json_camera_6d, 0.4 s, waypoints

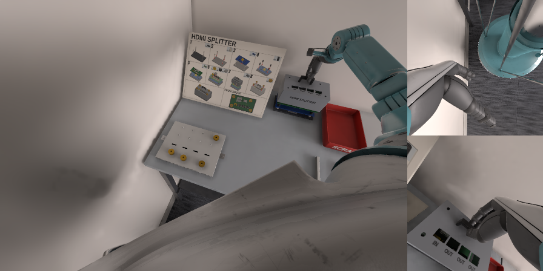R 455 -252 706, -1 59 80, 35 -75 56, 7, tips 15 35 124, 21 57 125, 4 58 125. L -208 643 580, 31 92 25, 28 16 -95, 96, tips 15 12 123, 21 -106 124, 4 -106 125. Base. Head -26 57. Camera 1479, 0 -54 -84
{"right": {"position": [0.455, -0.252, 0.706], "rotation": [-0.937, -0.284, 0.203, 0.349, -0.753, 0.559], "gripper": 0.007, "thumb": [0.015, 0.035, 0.124], "index": [0.021, 0.057, 0.125], "middle": [0.004, 0.058, 0.125]}, "left": {"position": [-0.208, 0.643, 0.580], "rotation": [0.910, -0.361, 0.205, 0.277, 0.161, -0.947], "gripper": 0.096, "thumb": [0.015, 0.012, 0.123], "index": [0.021, -0.106, 0.124], "middle": [0.004, -0.106, 0.125]}, "base": [0.000, 0.000, 0.000], "head": [-0.445, 1.001]}

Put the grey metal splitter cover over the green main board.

{"right": {"position": [0.454, -0.250, 0.709], "rotation": [-0.937, -0.283, 0.204, 0.349, -0.753, 0.559], "gripper": 0.000, "thumb": [0.016, 0.054, 0.117], "index": [0.020, 0.045, 0.121], "middle": [0.004, 0.052, 0.122]}, "left": {"position": [-0.208, 0.643, 0.580], "rotation": [0.910, -0.361, 0.205, 0.277, 0.161, -0.947], "gripper": 0.096, "thumb": [0.015, 0.012, 0.123], "index": [0.021, -0.106, 0.124], "middle": [0.004, -0.106, 0.125]}, "base": [0.000, 0.000, 0.000], "head": [-0.443, 1.001]}
